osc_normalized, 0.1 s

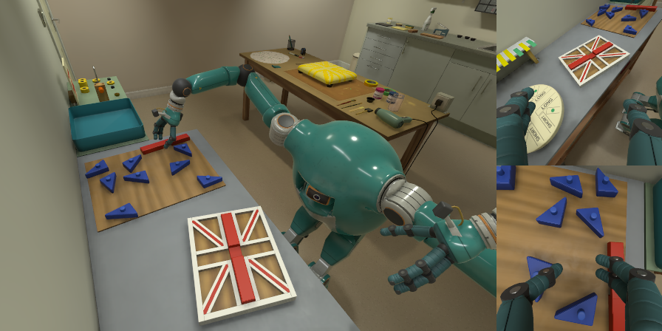R 470 -553 108, 45 -7 -89, 8 -99 11, 48, tips 0 -33 146, 12 32 147, -12 32 147. L 311 308 252, 51 -53 -68, -82 -54 -20, 126, tips 0 75 145, 12 -74 147, -12 -74 147. Base. Camera 746 347 709, -50 -60 -63, -80 60 5

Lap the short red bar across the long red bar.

[-0.006, -0.114, -0.022, 0.034, 0.147, -0.039, 0.24, 0.000, 0.000, 0.000, 0.000, 0.000, 0.000, 0.000, 0.000, 0.000, 0.000, 0.000, 0.000, 0.000, 0.000, 0.000, -1.00, 0.000, 0.000, 0.000, 0.000, 0.000, 0.000, 0.000, 0.000, 0.000, 0.000, 0.000, 0.000]
